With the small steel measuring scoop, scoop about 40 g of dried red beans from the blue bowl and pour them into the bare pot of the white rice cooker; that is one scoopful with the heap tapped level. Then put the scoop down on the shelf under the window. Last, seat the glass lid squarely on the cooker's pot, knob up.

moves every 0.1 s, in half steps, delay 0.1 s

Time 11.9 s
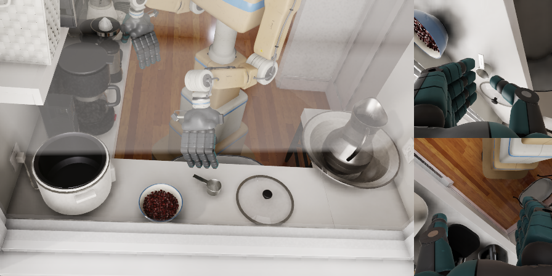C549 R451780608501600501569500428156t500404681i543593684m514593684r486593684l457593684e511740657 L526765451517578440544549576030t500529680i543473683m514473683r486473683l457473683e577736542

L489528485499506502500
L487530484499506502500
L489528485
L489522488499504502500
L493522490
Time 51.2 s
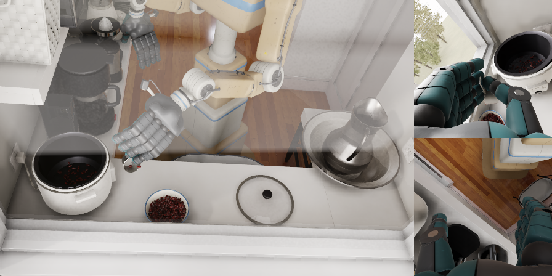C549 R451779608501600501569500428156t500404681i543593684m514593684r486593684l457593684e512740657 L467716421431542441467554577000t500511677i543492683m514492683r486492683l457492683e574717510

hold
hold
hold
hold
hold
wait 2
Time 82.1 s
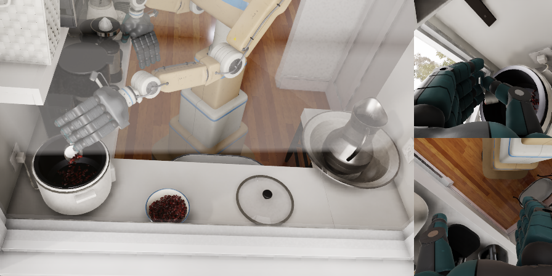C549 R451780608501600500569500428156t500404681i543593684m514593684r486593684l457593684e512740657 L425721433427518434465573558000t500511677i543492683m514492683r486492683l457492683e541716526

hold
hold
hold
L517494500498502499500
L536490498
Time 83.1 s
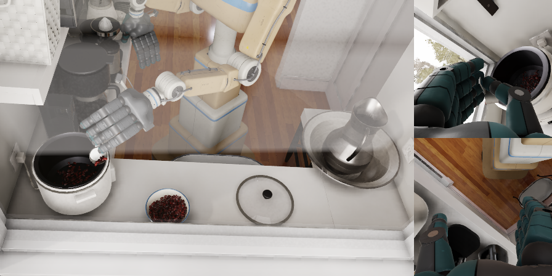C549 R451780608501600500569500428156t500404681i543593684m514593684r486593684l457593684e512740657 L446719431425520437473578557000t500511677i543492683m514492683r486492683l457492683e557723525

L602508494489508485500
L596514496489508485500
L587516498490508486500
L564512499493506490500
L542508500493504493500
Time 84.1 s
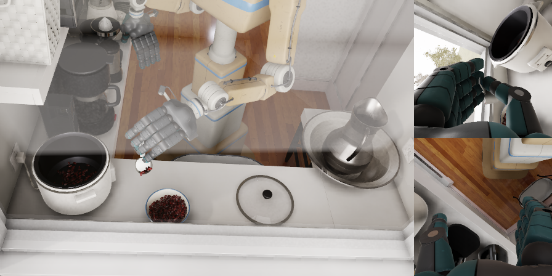C549 R451780608501600501569500428156t500404681i543593684m514593684r486593684l457593684e511740657 L475724429424525441491587549000t500511677i543492683m514492683r486492683l457492683e588726521

hold
L499494504
L497494505
hold
L499496504
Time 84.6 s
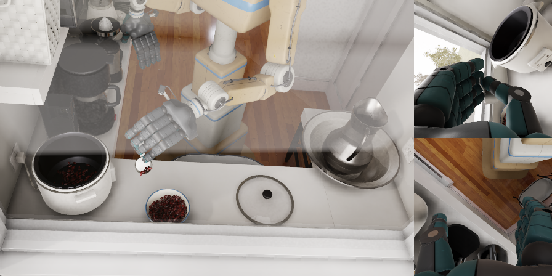C549 R451779608501600501569500428156t500404681i543593684m514593684r486593684l457593684e512740657 L474724429424525441491587549000t500511677i543492683m514492683r486492683l457492683e587726521

hold
hold
L504498501504498501500
L506502495510496502500
L511508488518490503500
L514512483525486503500
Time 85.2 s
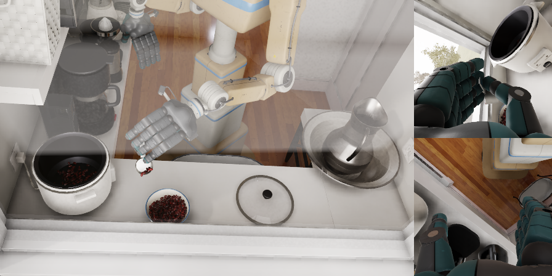C549 R451779608501600501569500428156t500404681i543593684m514593684r486593684l457593684e512740657 L475725428425528440489584554000t500511677i543492683m514492683r486492683l457492683e587726520

L517516480529484504500
L518518478529484504500
L519516477531484505500
L519516477531482505500
L519516477531482505500
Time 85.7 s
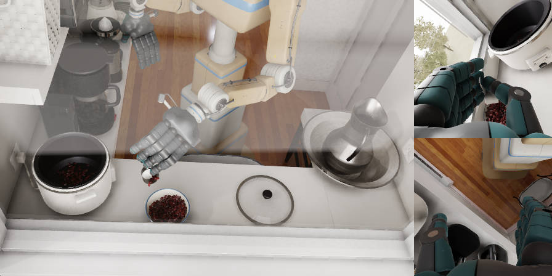C549 R451779608501600501569500428156t500404681i543593684m514593684r486593684l457593684e512740657 L480730422431541440477567571000t500511677i543492683m514492683r486492683l457492683e586723516

L518516478531484505500
L518516478529484504500
L519516477529482504500
L519516477532482503500
L519516477532484503500
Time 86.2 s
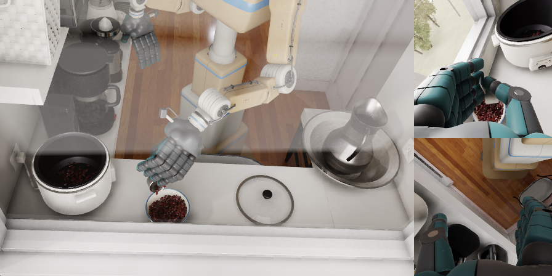C549 R451779608501600501569500428156t500404681i543593684m514593684r486593684l457593684e512740657 L485737414440557444460540583000t500511677i543492683m514492683r486492683l457492683e584716507

L520516475531484505500
L519518477531484505500
L518514478529484504500
L515512482525484503500
L512508486518488503500
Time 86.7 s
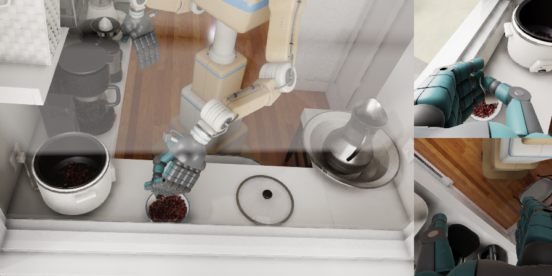C549 R451779608501600501569500428156t500404681i543593684m514593684r486593684l457593684e512740657 L490743407444569453448515584000t500511677i543492683m514492683r486492683l457492683e581709501

L510504493512494501500
hold
L500494503502498501500
hold
hold
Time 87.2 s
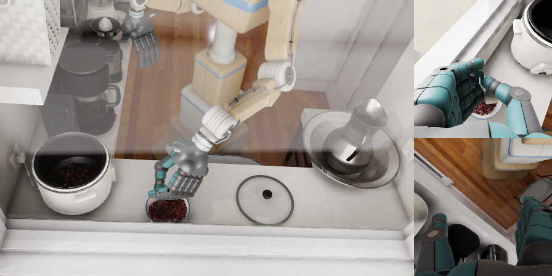C549 R451779608501600501569500428156t500404681i543593684m514593684r486593684l457593684e512740657 L492745404446572457442505582000t500511677i543492683m514492683r486492683l457492683e579706499

hold
hold
L502498504
L503510502503500502500
L506524502510500507500
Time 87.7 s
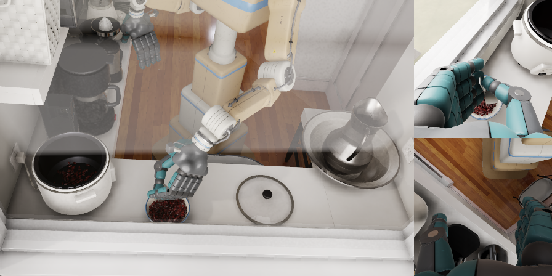C549 R451780608501600501569500428156t500404681i543593684m514593684r486593684l457593684e512740657 L492745404446572457442505582000t500511677i543492683m514492683r486492683l457492683e579706499

L507538500515502510500
L509544501516502512500
L503534510513500509500
L496516517507500505500
L488502524503500502500
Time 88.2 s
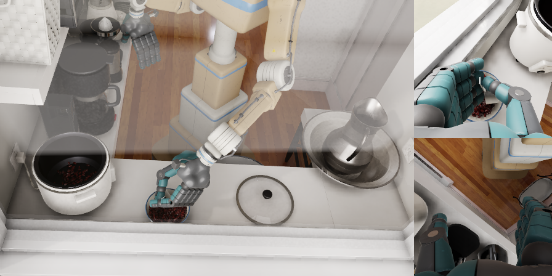C549 R451779608501600501569500428156t500404681i543593684m514593684r486593684l457593684e512740657 L493756404439572467443489582000t500511677i543492683m514492683r486492683l457492683e578705498

L486496527
L484496526
L487498522
L494508513
L504518501498500499500
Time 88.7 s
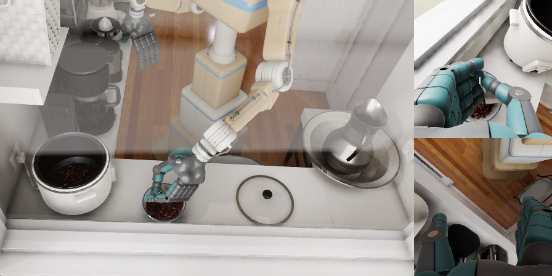C549 R451780608501600501569500428156t500404681i543593684m514593684r486593684l457593684e512740657 L489757410439572468443489582000t500511677i543492683m514492683r486492683l457492683e577708500

L510524493497500498500
L511524491495500497500
L510518493490500493500
L509512494485500490500
L507504497484500488500
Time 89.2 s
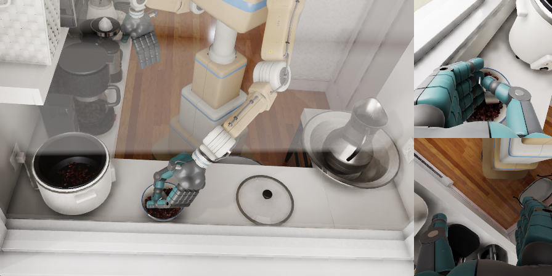C549 R451779608501600500569500428156t500404681i543593684m514593684r486593684l457593684e512740657 L491763407441572464443495582000t500511677i543492683m514492683r486492683l457492683e576709501

L506500502482500487500
L505500503477500484500
L501500506474500482500
L500500507475498483500
L499502509480498486500
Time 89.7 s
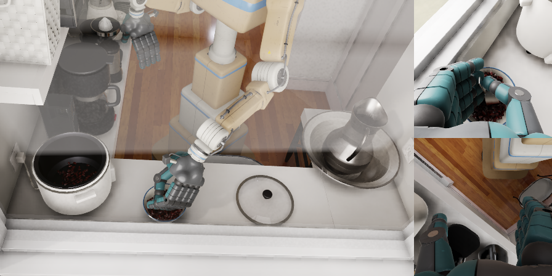C549 R451779608501600501569500428156t500404681i543593684m514593684r486593684l457593684e512740657 L492763406450572452444516582000t500511677i543492683m514492683r486492683l457492683e576713505

L500502507480500486500
L500502507479500485500
L500502507482500487500
L500500507487500491500
hold
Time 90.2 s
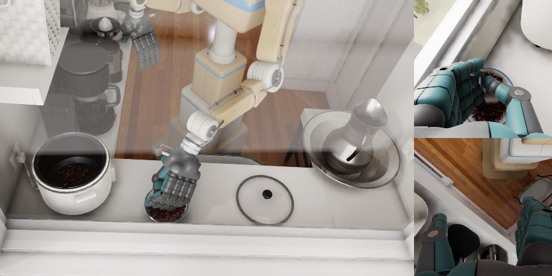C549 R451780608501600501569500428156t500404681i543593684m514593684r486593684l457593684e512740657 L491764407459568439448537577000t500511677i543492683m514492683r486492683l457492683e573718511

L502498504497500498500
L502498504
hold
hold
hold
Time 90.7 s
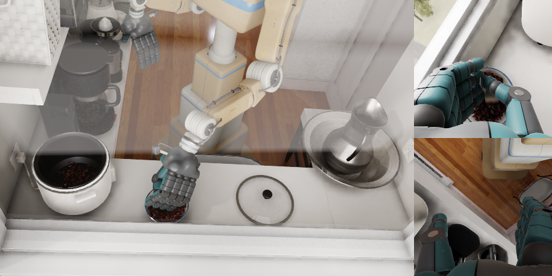C549 R451779608501600501569500428156t500404681i543593684m514593684r486593684l457593684e512740657 L491764407460567438448540576000t500511677i543492683m514492683r486492683l457492683e573718512

hold
hold
hold
hold
L500496503495500497500
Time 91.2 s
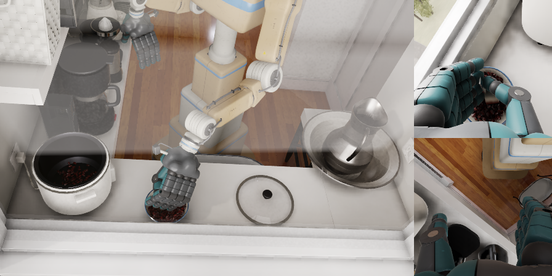C549 R451779608501600501569500428156t500404681i543593684m514593684r486593684l457593684e512740657 L491764407460567438448540576000t500511677i543492683m514492683r486492683l457492683e573718512

L502496504490500493500
L502496504485500490500
L502494504484500488500
L501494506482500487500
L501492506478500487500
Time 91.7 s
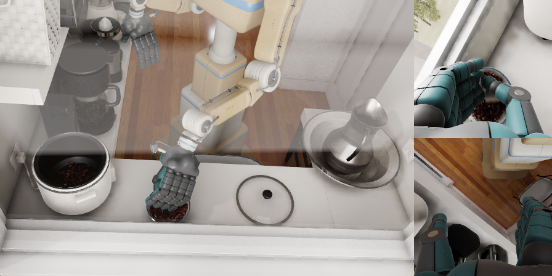C549 R451779608501600501569500428156t500404681i543593684m514593684r486593684l457593684e512740657 L491764408465564432451550572000t500511677i543492683m514492683r486492683l457492683e572721514

L497490508478500487500
L494488513479500485500
L492488514480500486500
L492486514482500487500
L492484514482500487500
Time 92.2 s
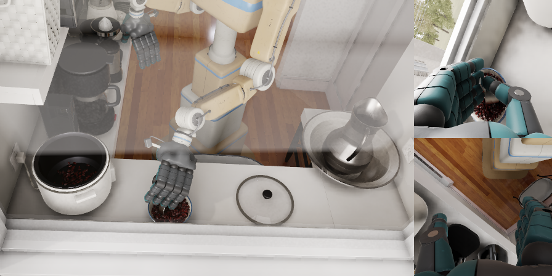C549 R451779608501600501569500428156t500404681i543593684m514593684r486593684l457593684e512740657 L490762409473553420460570560000t500511677i543492683m514492683r486492683l457492683e568725522

L492482514480500486500
L494484513480500486500
L496486512482500487500
L499486512480500486500
L500486514479500485500
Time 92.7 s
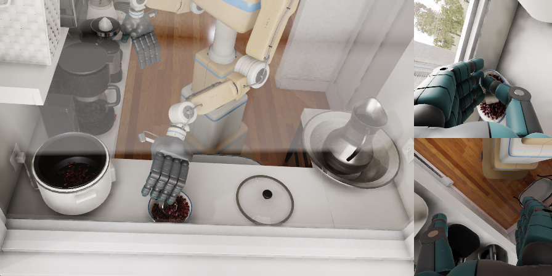C549 R451780608501600501569500428156t500404681i543593684m514593684r486593684l457593684e512740657 L489759412479542412470583546000t500511677i543492683m514492683r486492683l457492683e564728528

L500488517479500485500
L500488517479500485500
L498488516477498484500
L494488515477500484500
L492486514475500483500
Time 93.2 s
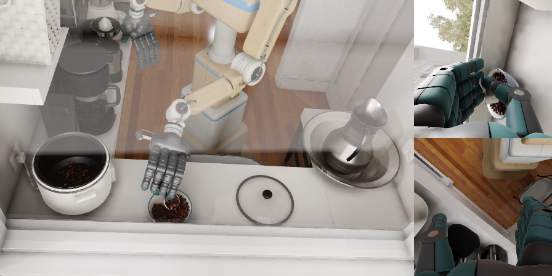C549 R451779608501600501569500428156t500404681i543593684m514593684r486593684l457593684e512740657 L489757415484527405482594530000t500511677i543492683m514492683r486492683l457492683e562730533

L491482513474500482500
L488478511475500483500
L485476507477500484500
L489478505482500487500
L495482504487500491500
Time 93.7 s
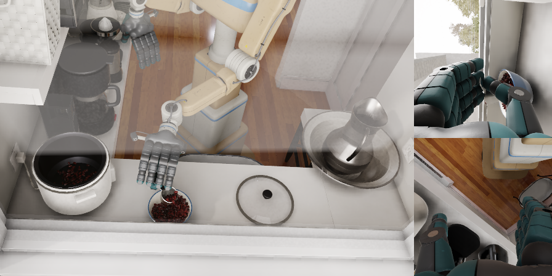C549 R451780608501600501569500428156t500404681i543593684m514593684r486593684l457593684e512740657 L485753417487508401498600508000t500511677i543492683m514492683r486492683l457492683e556729536

L498488503
hold
hold
hold
hold
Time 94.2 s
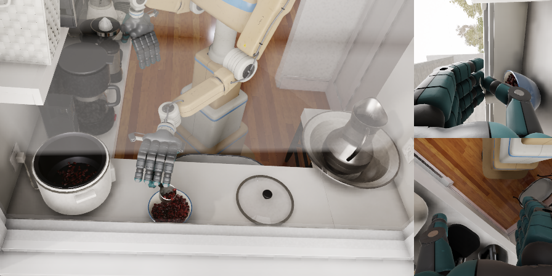C549 R451780608501600500569500428156t500404681i543593684m514593684r486593684l457593684e512740657 L484751417487503401502600503000t500511677i543492683m514492683r486492683l457492683e555728536

L503494500497500498500
L505492496493500495500
L507492493491500491500
L510494493489500488500
L509494494491500489500
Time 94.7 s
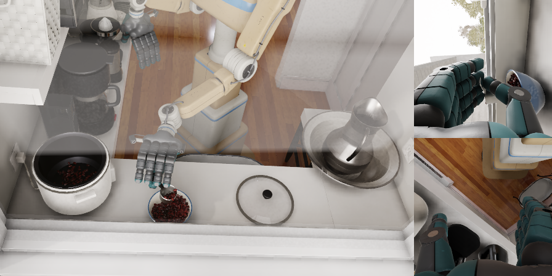C549 R451780608501600501569500428156t500404681i543593684m514593684r486593684l457593684e512740657 L485750416487498401506600498000t500511677i543492683m514492683r486492683l457492683e555727534

L504494498495500494500
L491492509497500498500
L487494515
L507494497
L529494479
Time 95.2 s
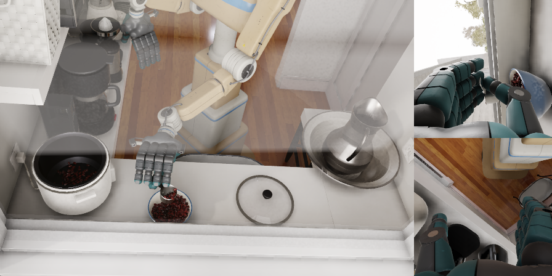C549 R451780608501600501569500428156t500404681i543593684m514593684r486593684l457593684e512740657 L484750416487495401511599494000t500511677i543492683m514492683r486492683l457492683e554727533

L511496495
L480496525
L483494520
L506494499
L514494490
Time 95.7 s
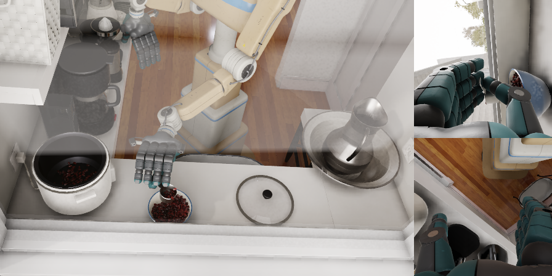C549 R451780608501600501569500428156t500404681i543593684m514593684r486593684l457593684e512740657 L485750416487495401511599494000t500511677i543492683m514492683r486492683l457492683e554727533

hold
hold
hold
hold
hold
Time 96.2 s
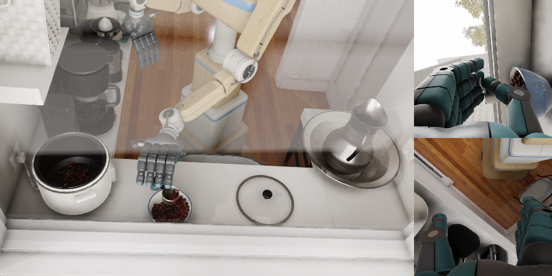C549 R451780608501600501569500428156t500404681i543593684m514593684r486593684l457593684e512740657 L486750415487495401511599494000t500511677i543492683m514492683r486492683l457492683e554727533

L491484506501504498500
L479472509501508498500
L461456517502514497500
L445446522505520496500
L433436526505522496500
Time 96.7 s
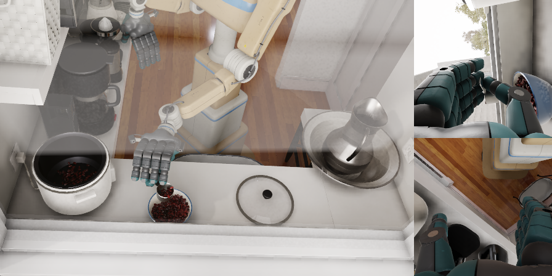C549 R451780608501600501569500428156t500404681i543593684m514593684r486593684l457593684e512740657 L481745416481497402512599495000t500511677i543492683m514492683r486492683l457492683e555728535

L424436527506524495500
L420438527506526495500
L419442528508528496500
L418450530508530496500
L418454530506530495500
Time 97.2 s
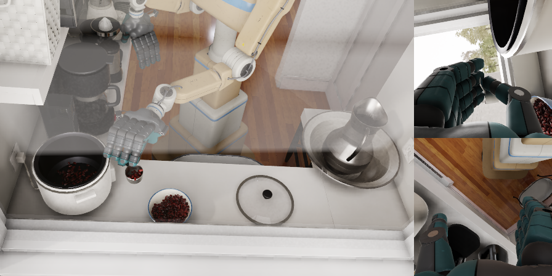C549 R451780608501600501569500428156t500404681i543593684m514593684r486593684l457593684e512740657 L460730423459505409515599499000t500511677i543492683m514492683r486492683l457492683e553727536

L415462530507530493500
L412468531509530494500
L414478528509530494500
L423486526506528495500
L445492520505522496500
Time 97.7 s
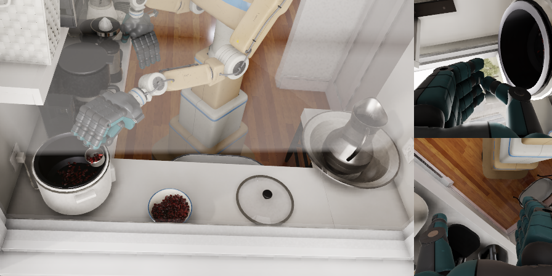C549 R451780608501600501569500428156t500404681i543593684m514593684r486593684l457593684e512740657 L433721432435514426521598501000t500511677i543492683m514492683r486492683l457492683e543720530

L465496515507514500500
L485498507522504518500
L498500503539494535500
L504498501556486552500
L503496502567484562500
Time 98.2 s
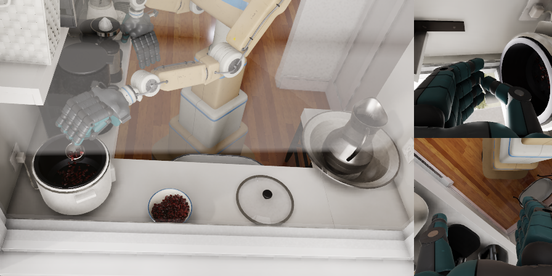C549 R451780608501600500569500428156t500404681i543593684m514593684r486593684l457593684e512740657 L425721434428517432508598516000t500511677i543492683m514492683r486492683l457492683e541717528

L503496502570482567500
L503496502570482567500
L503496502569482566500
L503496502565484563500
L503496502562484558500
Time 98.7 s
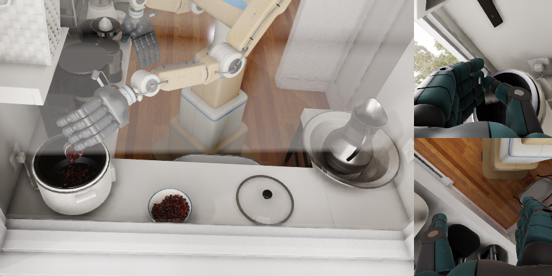C549 R451780608501600500569500428156t500404681i543593684m514593684r486593684l457593684e512740657 L425721434429517432446548569000t500511677i543492683m514492683r486492683l457492683e541717528

L503496502560484554500
L500494503555486554500
L502494501552486551500
L503496502547488545500
L503496502540490538500
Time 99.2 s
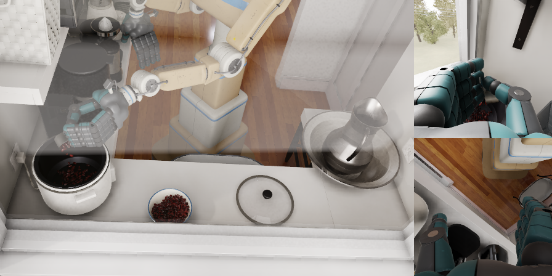C549 R451780608501600500569500428156t500404681i543593684m514593684r486593684l457593684e512740657 L425721434429517432430482569000t500511677i543492683m514492683r486492683l457492683e541717528

L503496502531492529500
L503496502521494519500
L503496502505498506500
L503496502490504490500
L503496502468510470500
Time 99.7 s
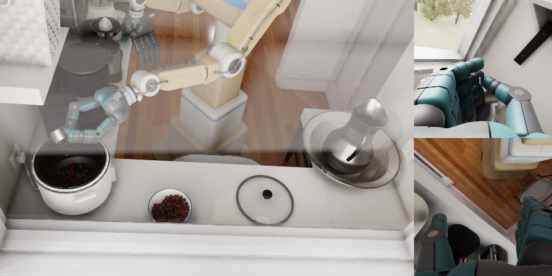C549 R451780608501600500569500428156t500404681i543593684m514593684r486593684l457593684e512740657 L425721434429517432434451557000t500511677i543492683m514492683r486492683l457492683e541717528

L503494502447512450500
L503496502440514443500
L500494503438516442500
L502494501438516442500
L503496502438516442500
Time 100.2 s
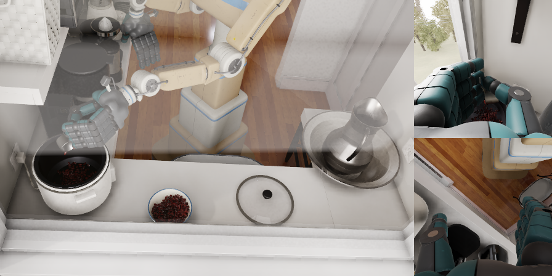C549 R451780608501600500569500428156t500404681i543593684m514593684r486593684l457593684e512740657 L425721434429517432435520573000t500511677i543492683m514492683r486492683l457492683e541717528

L503496502438516442500
L503496502442514447500
L503494502464510467500
L503496502489504488500
hold
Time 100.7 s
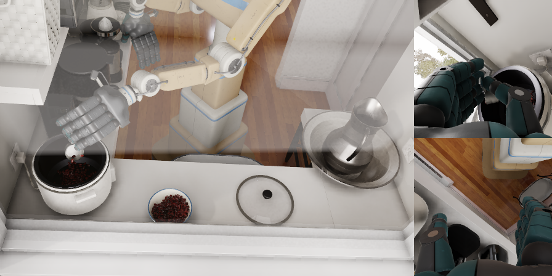C549 R451780608501600500569500428156t500404681i543593684m514593684r486593684l457593684e512740657 L425721434428517432464573557000t500511677i543492683m514492683r486492683l457492683e541717528

hold
L502496504499500502500
hold
hold
hold
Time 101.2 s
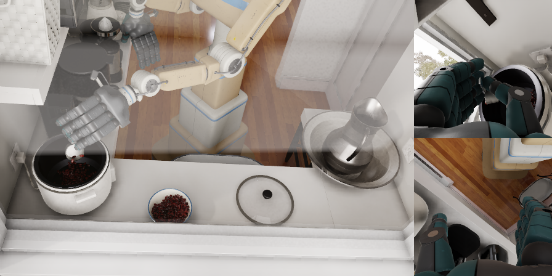C549 R451780608501600500569500428156t500404681i543593684m514593684r486593684l457593684e512740657 L425721434428517432463573557000t500511677i543492683m514492683r486492683l457492683e541717528

hold
hold
L520490499498502496500
L540486499496504492500
L567484496492506487500
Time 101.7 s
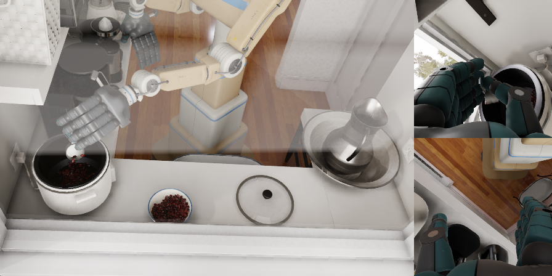C549 R451780608501600500569500428156t500404681i543593684m514593684r486593684l457593684e512740657 L428720434428518433466575557000t500511677i543492683m514492683r486492683l457492683e544719528

L589482495489508485500
L602484494487512481500
L607492495486512478500
L607502495486512478500
L607510495485512480500
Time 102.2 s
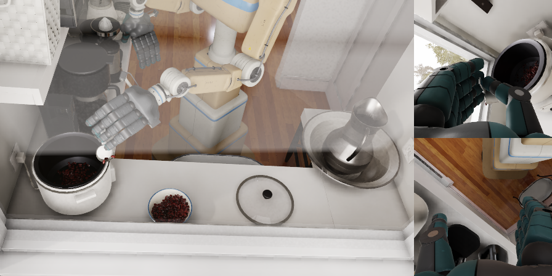C549 R451779608501600500569500428156t500404681i543593684m514593684r486593684l457593684e512740657 L453718433426524437484585550000t500511677i543492683m514492683r486492683l457492683e567726524

L605518493485512480500
L604526495488512479500
L601534495488512479500
L599540494487510481500
L597546495487510481500
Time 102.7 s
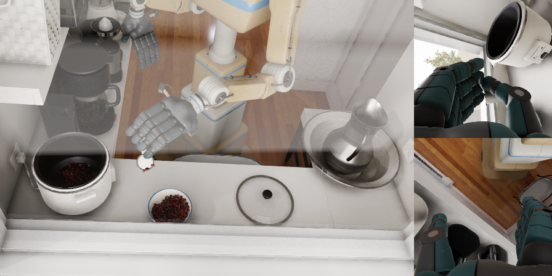C549 R451779608501600500569500428156t500404681i543593684m514593684r486593684l457593684e511740657 L481726431425531442507591540000t500511677i543492683m514492683r486492683l457492683e596726521

L593548497487510481500
L589554499488510482500
L584558498490508483500
L583562497490508483500
L580564498490508483500
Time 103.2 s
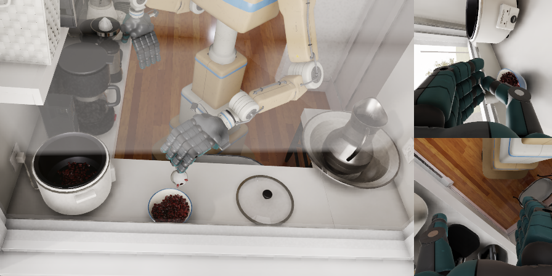C549 R451779608501600501569500428156t500404681i543593684m514593684r486593684l457593684e511740657 L503740430425537445524593529000t500511677i543492683m514492683r486492683l457492683e614722523

L579568499490508483500
L574568499490508483500
L566564500490508486500
L553556501493506490500
L533546501496502492500
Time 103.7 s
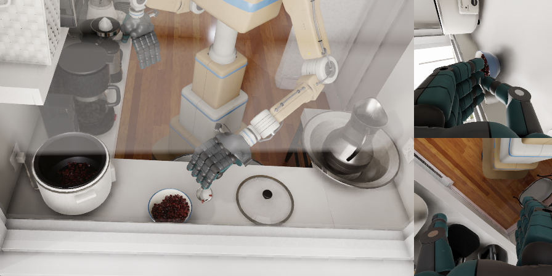C549 R451779608501600501569500428156t500404681i543593684m514593684r486593684l457593684e511740657 L524759429427543447539590518000t500511677i543492683m514492683r486492683l457492683e626718527

L518536503
L505530503500502497500
L502530504
L500528503498500499500
L502524504
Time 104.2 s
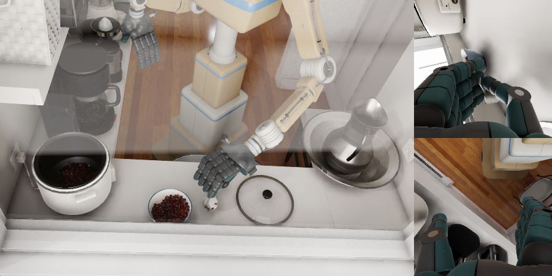C549 R451780608501600501569500428156t500404681i543593684m514593684r486593684l457593684e511740657 L529771429427544448543589515000t500511677i543492683m514492683r486492683l457492683e624721529

L500512503
hold
hold
hold
hold
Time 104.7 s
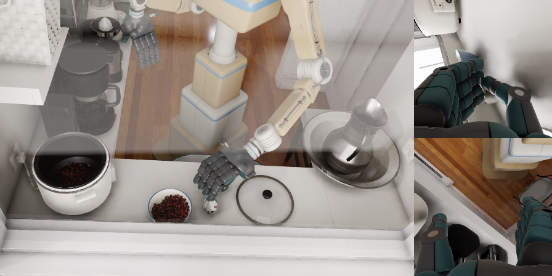C549 R451779608501600501569500428156t500404681i543593684m514593684r486593684l457593684e511740657 L529775428427544447543589515000t500511677i543492683m514492683r486492683l457492683e622722530

hold
Lt500491496i500505498m500504498r500505498l500505498
Lt500501500i500501500m500501500r500501500l500501500
Li500499500m500499500r500499500l500499500
Lt500501500i500498500m500498500r500498500l500498500
Lt500501500i500498500m500498500r500497500l500498500
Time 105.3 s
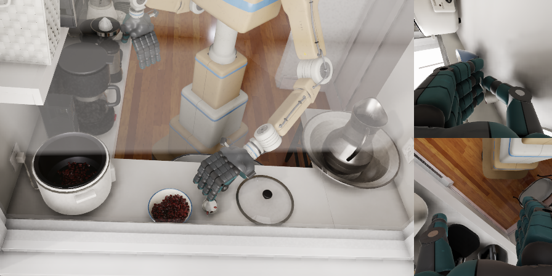C549 R451780608501600501569500428156t500404681i543593684m514593684r486593684l457593684e511740657 L529775428427544447543589515000t500513677i543491683m514491683r486491683l457491683e622722530

Lt500502500i500497500m500497500r500497500l500497500
Lt500512501i500489500m500489500r500491499l500489500
Lt500522502i500485500m500485500r500484500l500485500
Lt500523502i500484500m500484500r500484500l500484500
Lt500516501i500487500m500487500r500487500l500487500
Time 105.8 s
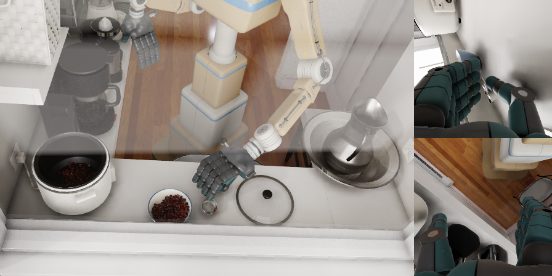C549 R451779608501600501569500428156t500404681i543593684m514593684r486593684l457593684e511740657 L529775428427544447543589515016t500522679i543481683m514481683r486481683l457481683e622722530

Lt500509501
hold
hold
hold
L501496506501502498500t500502500
